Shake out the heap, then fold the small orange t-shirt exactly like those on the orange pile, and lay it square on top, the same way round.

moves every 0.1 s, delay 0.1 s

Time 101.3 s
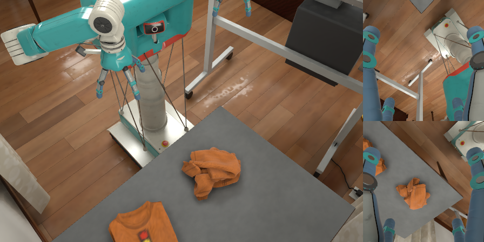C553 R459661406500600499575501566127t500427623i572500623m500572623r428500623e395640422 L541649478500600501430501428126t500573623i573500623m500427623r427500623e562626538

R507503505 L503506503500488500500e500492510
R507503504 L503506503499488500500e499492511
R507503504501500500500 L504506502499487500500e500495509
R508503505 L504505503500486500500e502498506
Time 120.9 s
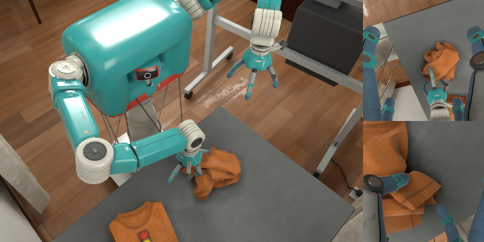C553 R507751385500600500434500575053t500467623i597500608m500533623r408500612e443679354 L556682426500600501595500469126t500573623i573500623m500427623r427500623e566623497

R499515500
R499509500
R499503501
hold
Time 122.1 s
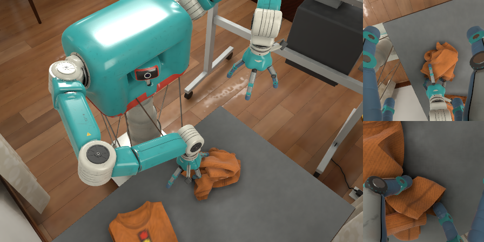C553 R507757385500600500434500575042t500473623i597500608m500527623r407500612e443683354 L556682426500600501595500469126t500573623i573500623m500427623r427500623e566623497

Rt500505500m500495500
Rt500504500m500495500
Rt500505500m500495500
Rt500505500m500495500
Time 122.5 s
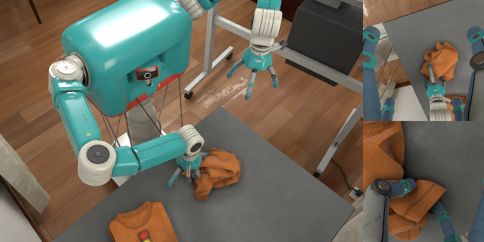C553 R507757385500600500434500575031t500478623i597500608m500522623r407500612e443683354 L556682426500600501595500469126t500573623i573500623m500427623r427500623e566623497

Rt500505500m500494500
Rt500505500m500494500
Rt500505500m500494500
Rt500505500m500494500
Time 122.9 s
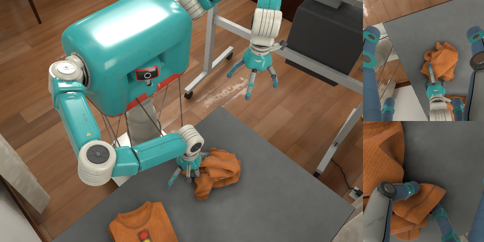C553 R507757385500600500434500575018t500484623i597500608m500515624r407500612e443683354 L556682426500600501595500469126t500573623i573500623m500427623r427500623e566623497

Rt500505500m500494500
Rt500505500m500494499
Rt500505500m500494499
Rt500505500m500494500
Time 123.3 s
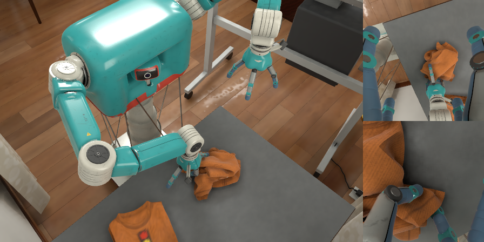C553 R507757385500600500434500575005t500490623i597500608m500509623r407500612e443683354 L556682426500600501595500469126t500573623i573500623m500427623r427500623e566623497

Rt500505500m500495500
Rt500505500m500493502
Rt500507499m500492500
Rt500508498
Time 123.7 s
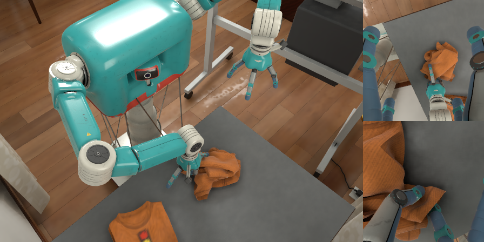C553 R507757385500600500434500575000t500494625i597500608m500507627r407500612e443683354 L556682426500600501595500469126t500573623i573500623m500427623r427500623e566623497

Rt500513492i498500502m500478489r497500498
Rt500525481i495500504m500459470r499500500
Rt500534469i495500504m500447447r503500502
Rt500535468i495500504m500447445r506500505
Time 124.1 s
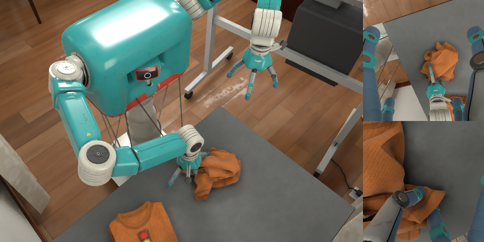C553 R507757385500600500434500575000t500495625i593500611m500506628r406500611e443683354 L556682426500600501595500469126t500573623i573500623m500427623r427500623e566623497

Ri495500504r506500504
Ri495500504r504500503
Rt500533470i494500504
Ri494500504r504500503
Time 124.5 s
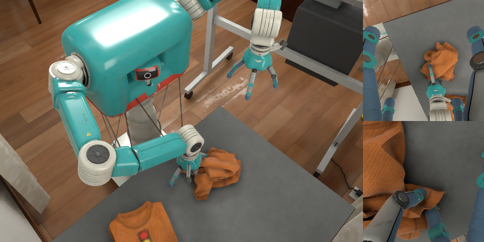C553 R507757385500600500434500575000t500497624i588500615m500505627r413500616e443683354 L556682426500600501595500469126t500573623i573500623m500427623r427500623e566623497

Ri494500504r502500502
Ri494500503
Ri497500502
Ri498500501
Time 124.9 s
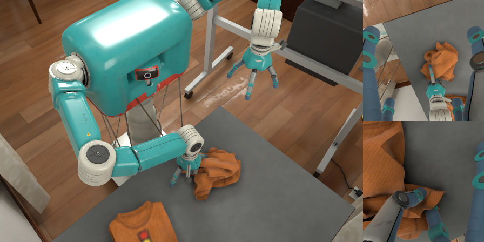C553 R507757385500600500434500575000t500497624i581500620m500505627r416500618e443683354 L556682426500600501595500469126t500573623i573500623m500427623r427500623e566623497

Ri498500501
Ri499500500
Ri499500500
Ri498500501
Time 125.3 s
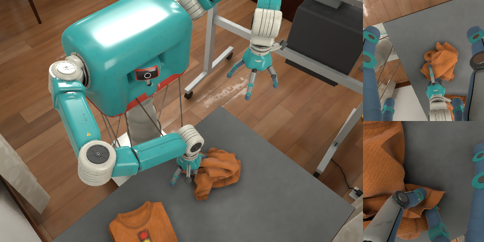C553 R507757385500600500434500575000t500497624i579500621m500505627r416500618e443683354 L556682426500600501595500469126t500573623i573500623m500427623r427500623e566623497

Ri497500501
hold
Ri498500501
hold
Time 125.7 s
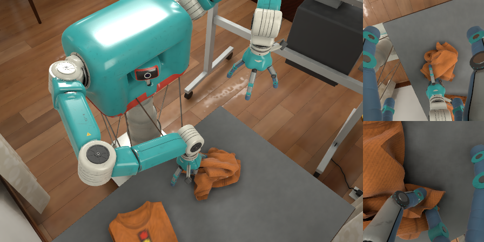C553 R507757385500600500434500575000t500497624i576500622m500505627r416500618e443683354 L556682426500600501595500469126t500573623i573500623m500427623r427500623e566623497

hold
hold
hold
hold
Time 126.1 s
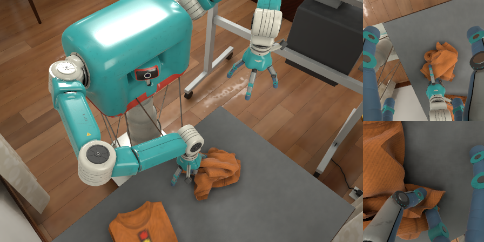C553 R507757385500600500434500575000t500497624i575500622m500505627r416500618e443683354 L556682426500600501595500469126t500573623i573500623m500427623r427500623e566623497

hold
hold
hold
hold
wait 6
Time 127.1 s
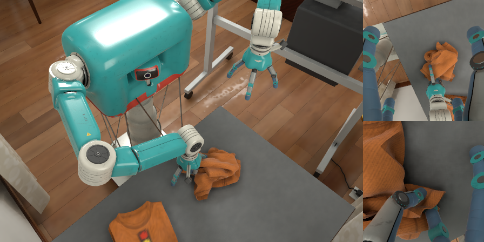C553 R507757385500600500434500575000t500497624i575500622m500505627r416500618e443683354 L556682426500600501595500469126t500573623i573500623m500427623r427500623e566623497

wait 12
Rt500532470
hold
hold
hold
R500493500
R500486500
R500482501
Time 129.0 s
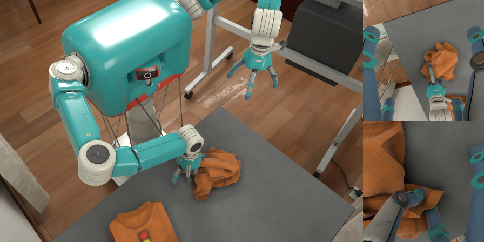C553 R507756385500600500434500575000t500496623i575500622m500505627r416500618e443683354 L556682426500600501595500469126t500573623i573500623m500427623r427500623e566623497

R499482501
R500480500
R500479500
R500479501
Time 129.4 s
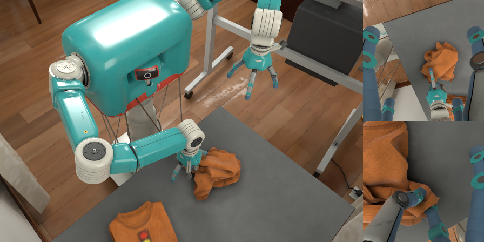C553 R507749385500600500434500575000t500496623i575500622m500505627r416500618e443678354 L556682426500600501595500469126t500573623i573500623m500427623r427500623e566623497

R500478500
R500477500
R500478500
R500478501
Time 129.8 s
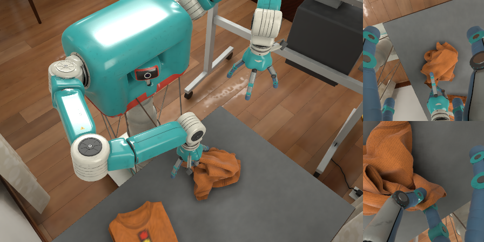C553 R507740385500600500434500575000t500496623i575500622m500505627r416500618e442674353 L556682426500600501595500469126t500573623i573500623m500427623r427500623e566623497

R500479501
R500480501
R500481500
R500482500
